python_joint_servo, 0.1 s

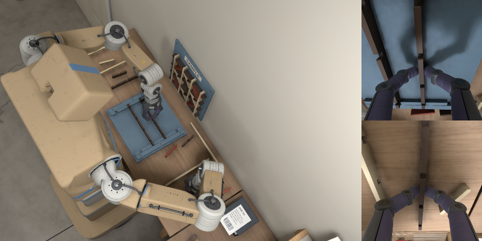R joints 92 52 -126 103 -62 1 -127, 293 -382 884, -17 1 -99, -8 -100 0, 6, tips 0 -11 146, 0 11 147. L joints 81 -3 -106 78 -62 -1 -10, 342 -5 896, -5 -18 -98, 100 -3 -5, 7, tips 0 11 146, 0 -12 146. Torso joints 600. Base. Camera -25 -498 2444, 28 25 -93, 83 -55 10
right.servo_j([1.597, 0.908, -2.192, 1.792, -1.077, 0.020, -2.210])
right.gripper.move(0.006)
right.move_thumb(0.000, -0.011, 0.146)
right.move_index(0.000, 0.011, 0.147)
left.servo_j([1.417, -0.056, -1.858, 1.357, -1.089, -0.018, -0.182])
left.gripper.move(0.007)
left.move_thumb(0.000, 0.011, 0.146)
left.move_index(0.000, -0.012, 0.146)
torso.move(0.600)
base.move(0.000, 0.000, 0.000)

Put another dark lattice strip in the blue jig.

right.servo_j([1.645, 0.918, -2.171, 1.841, -1.127, 0.040, -2.158])
right.gripper.move(0.000)
right.move_thumb(0.000, -0.004, 0.143)
right.move_index(0.000, 0.000, 0.142)
left.servo_j([1.424, -0.049, -1.852, 1.373, -1.095, -0.018, -0.175])
left.gripper.move(0.011)
left.move_thumb(0.000, 0.014, 0.146)
left.move_index(0.000, -0.015, 0.146)
